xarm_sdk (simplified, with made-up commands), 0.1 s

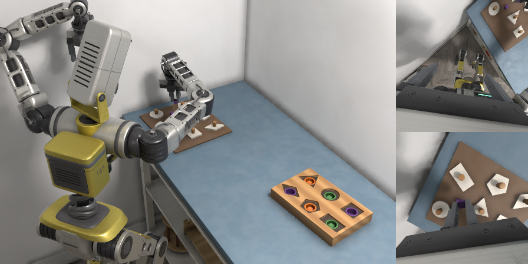R 573 -51 92, 18 2 -98, 11 -99 0, 17. L 281 160 377, 0 0 -100, 0 -100 0, 110. Base. Camera -1077 -863 1214, 75 32 -58, 39 -92 -1
right.set_servo_cartesian([572.9, -51.2, 91.9, -179.8, -10.4, 6.3])
right.set_gripper_position(128)
left.set_servo_cartesian([281.5, 160.5, 377.5, 179.9, 0.0, 0.0])
left.set_gripper_position(850)
base.move(0.0, 0.0, 0.0)

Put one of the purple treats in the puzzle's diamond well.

right.set_servo_cartesian([547.9, -96.1, 100.9, -180.0, -10.0, 4.9])
right.set_gripper_position(111)
left.set_servo_cartesian([281.5, 160.2, 377.5, 179.9, 0.0, 0.0])
base.move(-0.1, 0.0, 0.0)
